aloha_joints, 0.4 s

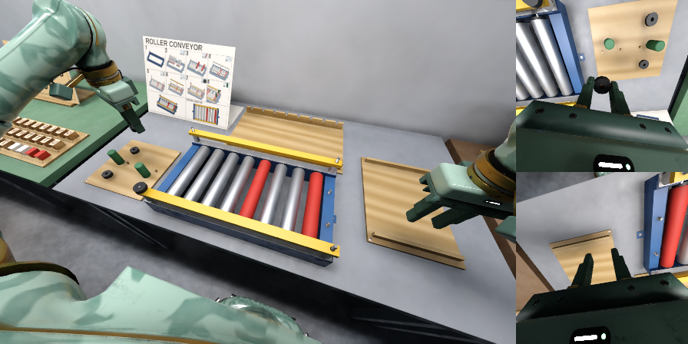R joints 142 55 -126 130 132 -90 92, 399 -243 157, 1 -1 -100, 0 100 -1, 33. L joints 70 74 -40 101 142 -144 59, 454 463 174, 0 1 -100, 35 94 1, 28. Torso joints 248. Base. Head 17 52. Camera 177 23 467, 59 18 -78, 30 -95 0
[1.228, 1.295, -0.699, 1.766, 2.474, -2.511, 1.028, 0.25, 2.473, 0.967, -2.203, 2.267, 2.297, -1.568, 1.610, 0.30, 0.248, 0.000, 0.000, 0.000, 0.302, 0.902]

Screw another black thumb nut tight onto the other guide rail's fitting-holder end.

[1.510, 1.042, -0.988, 1.594, 2.400, -2.489, 1.106, 0.00, 2.474, 0.968, -2.203, 2.266, 2.298, -1.568, 1.609, 0.30, 0.248, 0.000, 0.000, 0.000, 0.300, 0.902]
